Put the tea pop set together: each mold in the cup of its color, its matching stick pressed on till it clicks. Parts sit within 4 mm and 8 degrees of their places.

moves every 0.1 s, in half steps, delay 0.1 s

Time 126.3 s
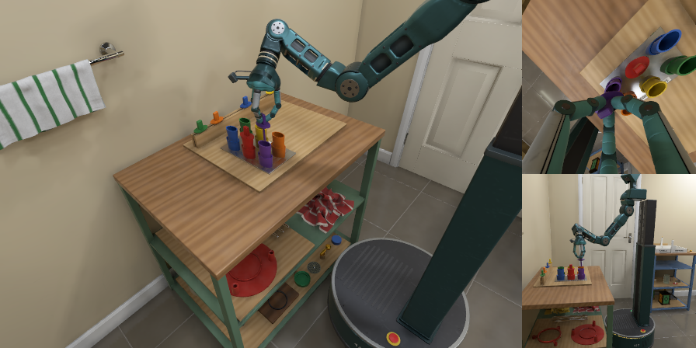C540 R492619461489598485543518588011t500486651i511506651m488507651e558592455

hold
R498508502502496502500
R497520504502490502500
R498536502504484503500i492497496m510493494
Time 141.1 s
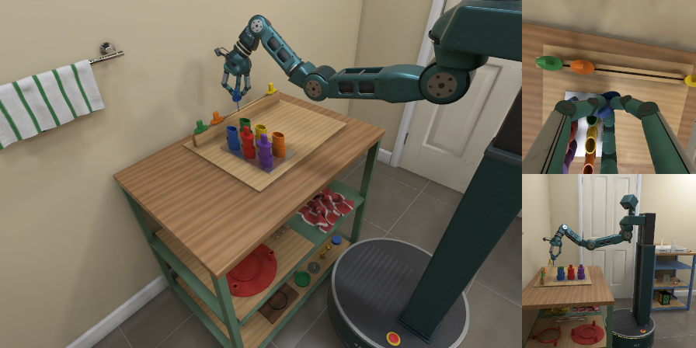C540 R468621514484597520590506544010t500485652i510506651m488507651e538601477

R491494455496462497500
R491494453496462499500
R491492453496462499500
R491494453496462497500
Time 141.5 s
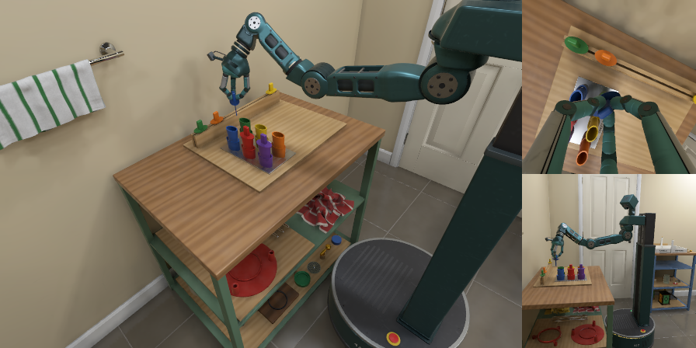C540 R466619504481597513574506567010t500485652i510506651m488507651e537598476

R491496453496462497500
R490496453496462497500
R490500453498462498500
R491502457498464498500
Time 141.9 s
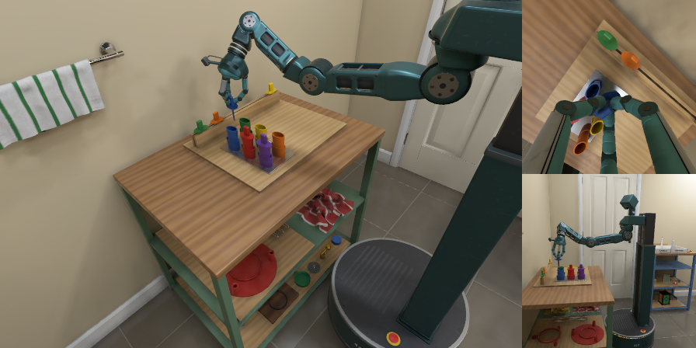C540 R464619494480598505553506584010t500485652i510506651m488507651e534594474

R494508468498472498500
R498508481498482500500
R500508492498490500500
hold
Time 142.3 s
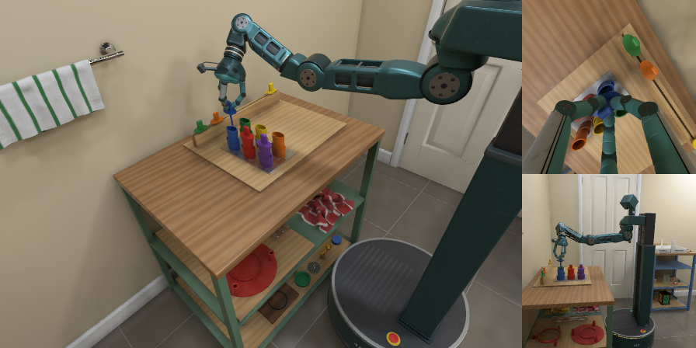C540 R463620487480598501535507593010t500485652i510506651m488507651e533590472

hold
hold
R495508503
R493518505500498502500
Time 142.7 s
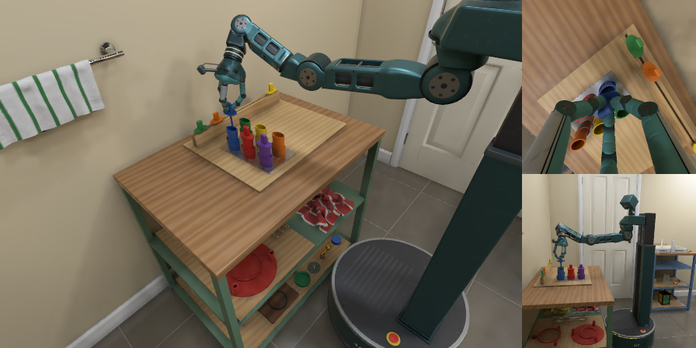C540 R463620486480598500534507594010t500485652i510506651m488507651e532589472

R497536504499494504500
R502550502499492506500
R504554503499494504500
R502548502499496504500m508494495
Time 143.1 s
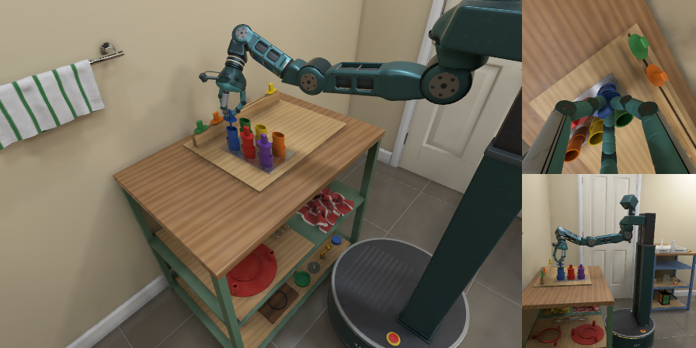C540 R462628487478597498530508595010t500485652i510506651m488507651e533593472

R502538500500496502500m508494495
R500528498m508494495
R500522500m508494495
R500520500t500508496m508494495
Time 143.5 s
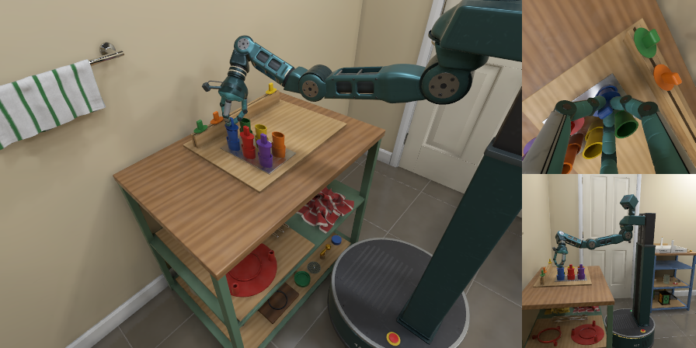C540 R462636487477597497528509596010t500485652i510506651m488507651e534598472

R500522500m508493495
R500532500t500509496i491495495m510493495
R500540500t500510495i490494494m510492494
R500548500m510492495
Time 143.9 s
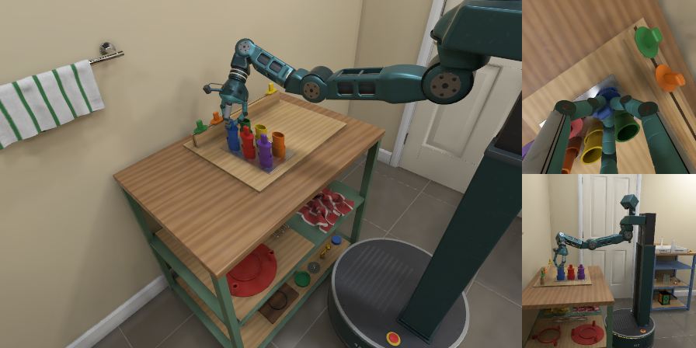C540 R462638487475597498527509596009t500485652i509505650m489507650e535600472

Rm510494495
Rt500510496
hold
hold
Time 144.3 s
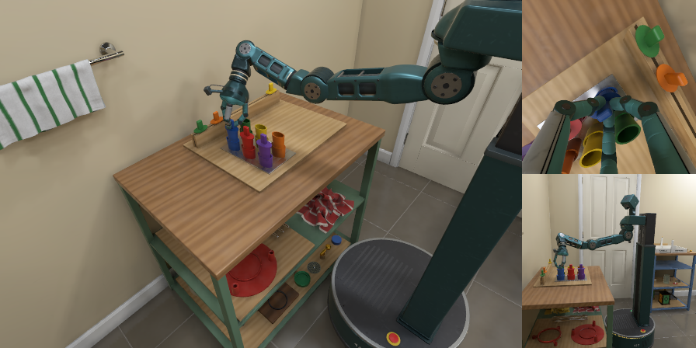C540 R462639487475597498527509596008t500485651i509505650m489506650e535600472

R500514498
R500492498
R498488500
Rt500507497i493496497m508495496
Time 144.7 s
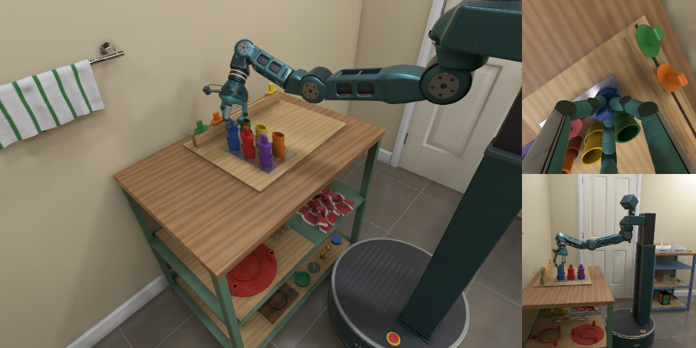C540 R462638487477597497527509596008t500485652i508505650m489506651e535600472

R502492498t500502499i498499499m503498499
Rt500499500i501500500m499500500
Rt500499500i501501500m499501500
Rt500498499i502501499m498501499
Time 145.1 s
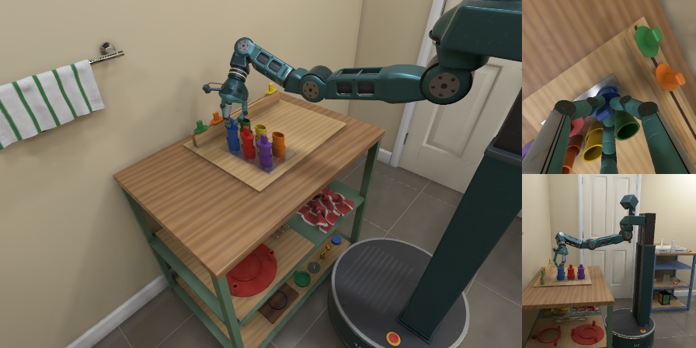C540 R462637487477597498527509596011t500484652i509505651m488507651e535599472

Rt500498499i502501499m498501499
Rt500494499i507504500m494503500
Rt500494501i508505502m494504502
Ri508505502
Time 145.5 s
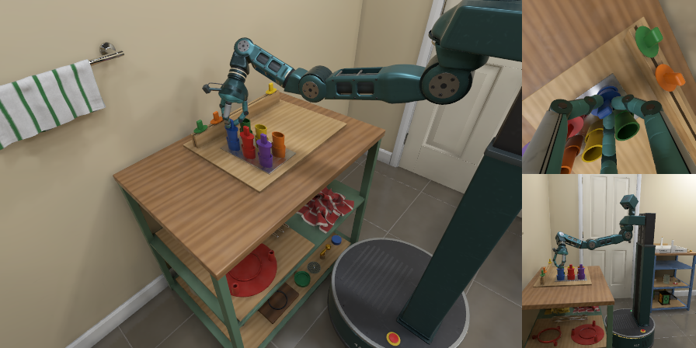C540 R462637487477597497527509596019t500480651i513508650m484509650e535599472

Ri505503502
Ri503502501m498501500
Rm499501500
R500496500
R500480500500502500500
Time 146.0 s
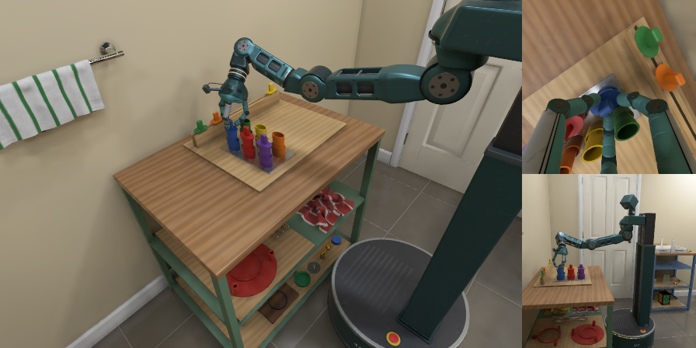C540 R462637487477597497527509596029t500476653i520511652m480511652e535599472

R503462505500508500500
R512454523500520502500
R522458541500530502500
R528472559499536504500
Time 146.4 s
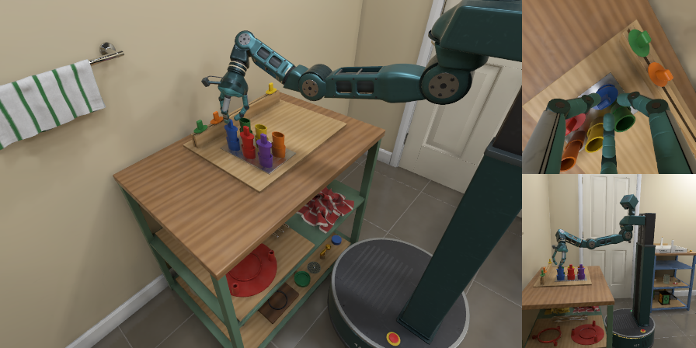C540 R463630489476597499534509594030t500476653i520512652m480512652e535598473

R533488568499538504500t500499500i501501501m499501501
R534500573500540502500
R534502573500540502500i501501500
R534504571500538502500
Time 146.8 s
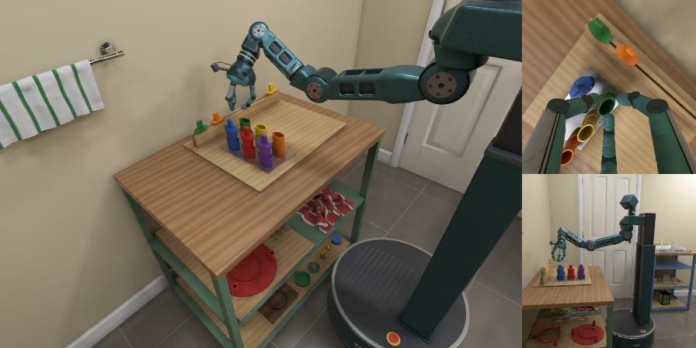C540 R469627502475597505557511581031t500476653i521512653m479512653e540603478

R534504573500538502500
R534504573500538502500
R534506573501538504500
R534504571501538504500
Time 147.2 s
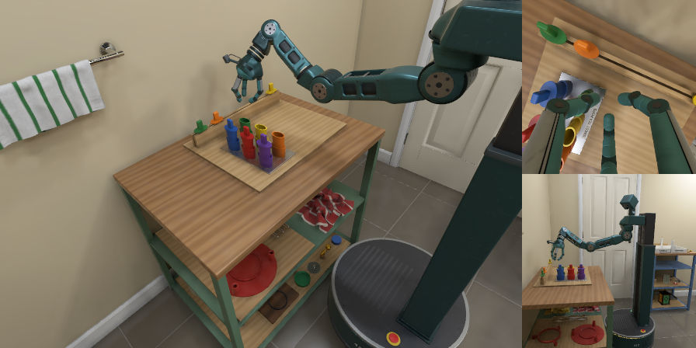C540 R476627518476596511577512562032t500475653i521512652m479512653e546607483

R534504571502540502500
R532504570500538502500
R532504572500538502500
R534502573500538502500
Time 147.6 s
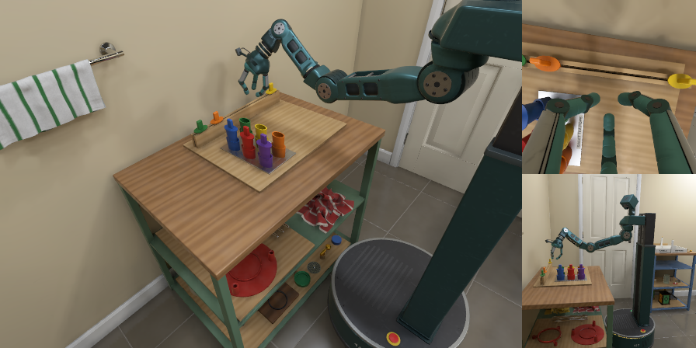C540 R483628533478596518591514539032t500475653i521512652m479512653e551609487

R534504571502538502500
R534506573502540502500
R532504572501540504500
R534504573501538504500
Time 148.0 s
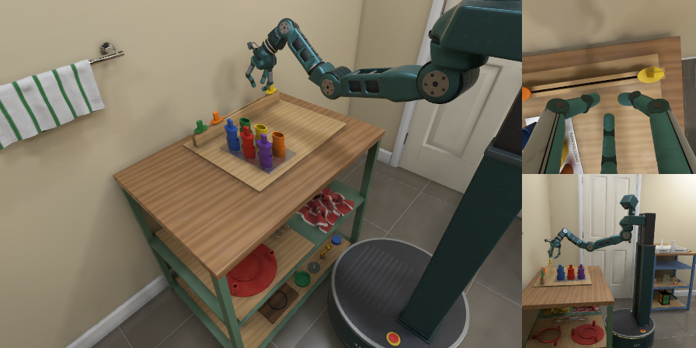C540 R490629548482596523598516512032t500475653i521512652m479512653e555607491

R534506573502538502500
R532506570500538502500
R529506565500536502500
R524506552502528502500
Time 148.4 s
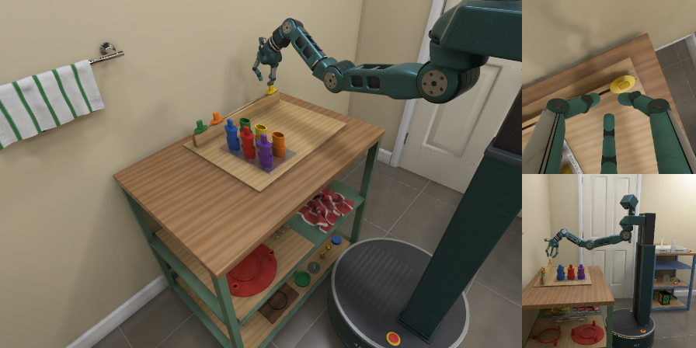C540 R497631563487595527597518485032t500475653i521512652m479512653e558603495

R517508534502518500500
R507506516502510500500
hold
hold
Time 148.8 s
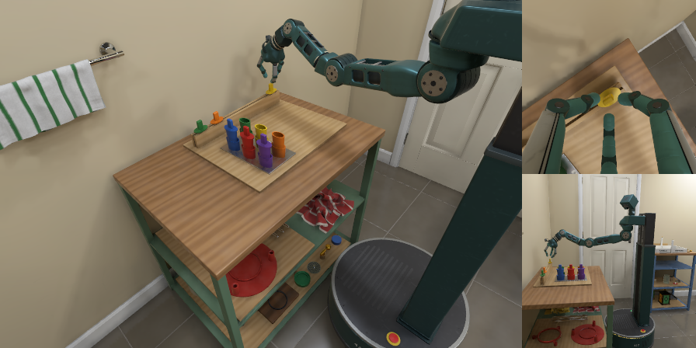C540 R501632571490595529594519470032t500475653i521512652m479512653e559600497

R500500500
hold
R500502500
R500516498500498500500
R500532498t500502499i498499500m502499499
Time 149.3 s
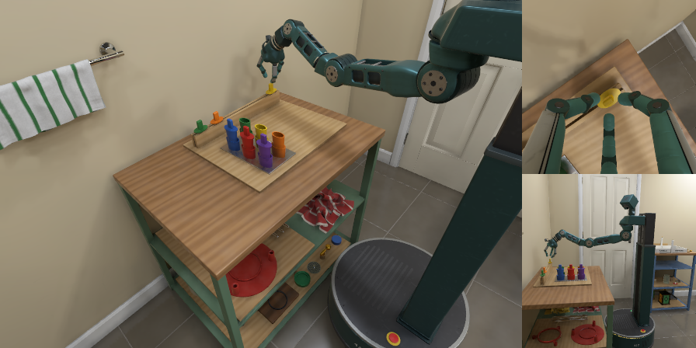C540 R501632571490595530594519470032t500475653i521512652m479512653e559600497

R500542498498498500500t500504499i497498499m505497498
R500542500t500503500i499499500m503498500
R500536500t500501500i499499500m501499500
R500526500t500504499i494497498m505497498
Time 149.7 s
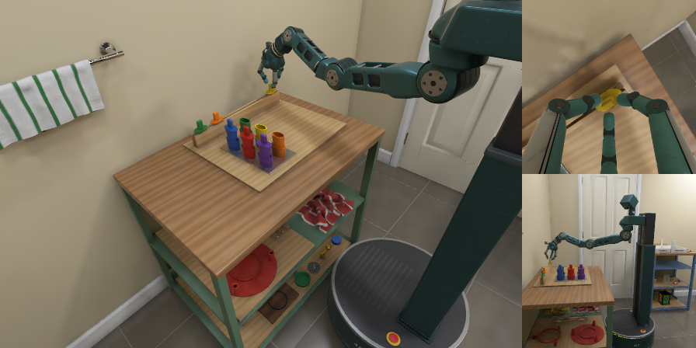C540 R501639571490595529594518471026t500478652i519511652m482510652e559603496

R500514500t500500501i500500501m501500500
Rt500504499i496498498m505497498
R500500500t500500501i501500501m498501501
Rt500503499i497498499m502499499
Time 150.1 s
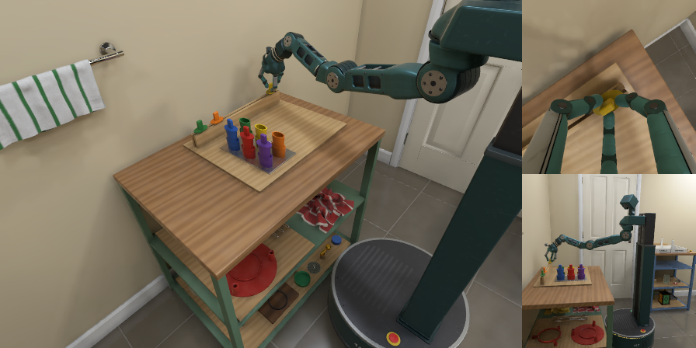C540 R501643571490595529594518471022t500480652i517510652m484509651e560605496

Rt500501500i501500501m499500501
Rt500504500i498499501m502499501
Ri498499501
Rt500504501i497498501m503498501
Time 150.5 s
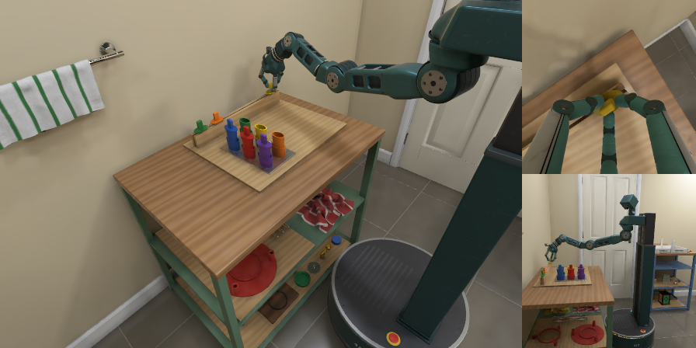C540 R501643571490595529594519471018t500483652i516509652m485509652e560605496

Rt500499500i496498500m501499500
Rt500502499i498499499m502499499
Rt500505497i493496496m507496496
Rt500509496i491495495m510494495
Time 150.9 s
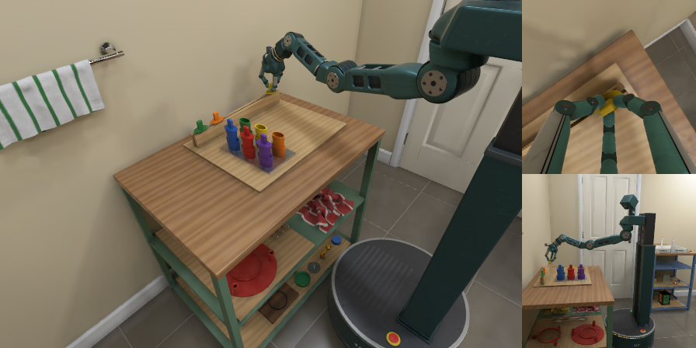C540 R501643571490595529594519471015t500484653i514508653m486508652e560605496

Rm509495495
hold
hold
R500480500t500508497i492495496
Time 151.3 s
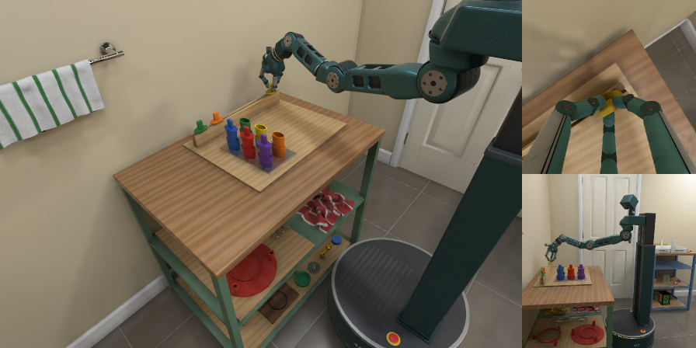C540 R501643571490595529594518471013t500485652i513507652m487507652e560605496

R500458500m509494495
R500434500
R499424494500496500500t500508496i491495495m509494495
R496432471500482500500m510494495
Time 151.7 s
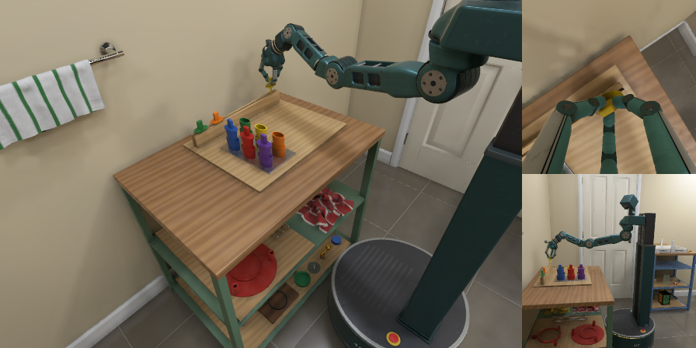C540 R501634571490595529594519471012t500486652i513507652m487507652e559602496

R493454445498470498500t500509496i491494495m510493495
R490472430498464498500t500509496i490494495m510493494
R489480424498462498500t500510495i489493494m512492493
R488486420497462495500i489493494m512492493
